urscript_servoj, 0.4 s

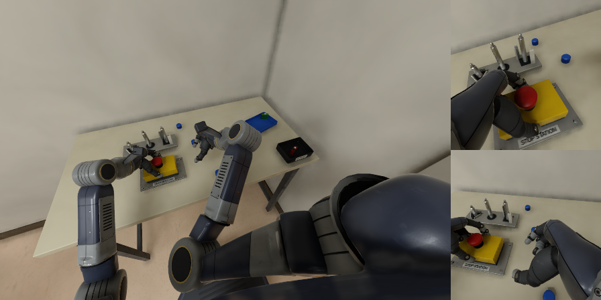R joints -68 55 78 119 -16 -93 -8, 478 -48 126, 8 58 -81, 99 -13 0, 36, tips 15 12 124, 15 81 126, 6 43 74, -10 40 66, -21 39 60. L joints 25 25 -31 103 27 -81 24, 522 105 48, 0 -44 -90, -100 0 1, 70, tips 15 -4 124, 24 -89 125, 6 -89 126, -10 -43 56, -22 -42 51. Torso joints 505. Base. Head -20 50. Camera 105 -26 562, 60 -22 -77, -34 -94 0
servoj([-1.1807, 0.9558, 1.3572, 2.0714, -0.2765, -1.6213, -0.1477]) # right
rq_move(160) # right
set_thumb([0.015, 0.012, 0.124]) # right
set_index([0.015, 0.081, 0.126]) # right
set_middle([0.006, 0.043, 0.074]) # right
set_ring([-0.010, 0.040, 0.066]) # right
set_little([-0.021, 0.039, 0.060]) # right
servoj([0.4308, 0.4294, -0.5415, 1.8018, 0.4797, -1.4184, 0.4275]) # left
rq_move(69) # left
set_thumb([0.015, -0.004, 0.124]) # left
set_index([0.024, -0.089, 0.125]) # left
set_middle([0.006, -0.089, 0.126]) # left
set_ring([-0.010, -0.043, 0.056]) # left
set_little([-0.022, -0.042, 0.051]) # left
set_torso([0.505])
set_base([0.000, 0.000, 0.0000])
set_head([-0.3505, 0.8709])

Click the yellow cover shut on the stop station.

servoj([-1.1774, 0.9566, 1.3561, 2.0664, -0.2772, -1.6199, -0.1475]) # right
rq_move(159) # right
set_index([0.015, 0.081, 0.125]) # right
set_middle([0.006, 0.044, 0.074]) # right
set_ring([-0.010, 0.040, 0.065]) # right
set_little([-0.021, 0.039, 0.059]) # right
servoj([0.4311, 0.4178, -0.5432, 1.7853, 0.4752, -1.3984, 0.4163]) # left
rq_move(109) # left
set_thumb([0.017, -0.041, 0.119]) # left
set_index([0.023, -0.069, 0.124]) # left
set_middle([0.005, -0.072, 0.122]) # left
set_base([0.000, 0.000, -0.0001])
